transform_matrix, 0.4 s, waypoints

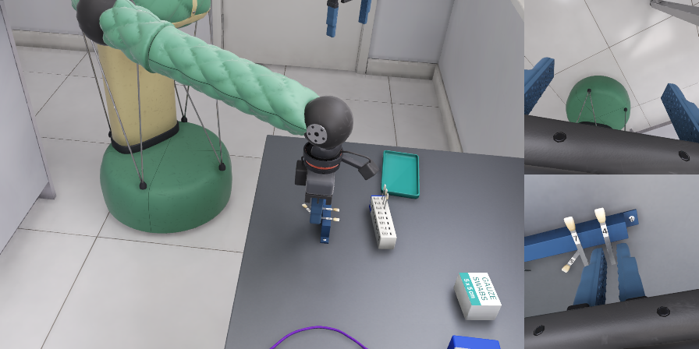R 1062 -343 44, 0 0 -100, 63 -78 0, 13. L 769 68 213, 0 0 -100, 0 -100 0, 110. Camera 1541 -962 755, -56 55 -62, 68 73 3
right matrix: 0.776 0.631 0.001 1.062 0.631 -0.776 0.003 -0.343 0.003 -0.001 -1.000 0.044; gripper: 0.013
left matrix: 1.000 0.002 -0.002 0.769 0.002 -1.000 0.002 0.068 -0.002 -0.002 -1.000 0.213; gripper: 0.110

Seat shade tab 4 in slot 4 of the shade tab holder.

right matrix: 0.775 0.631 0.000 1.063 0.631 -0.775 0.004 -0.343 0.002 -0.003 -1.000 0.043; gripper: 0.007
left matrix: 1.000 0.002 -0.002 0.769 0.002 -1.000 0.001 0.068 -0.002 -0.001 -1.000 0.213
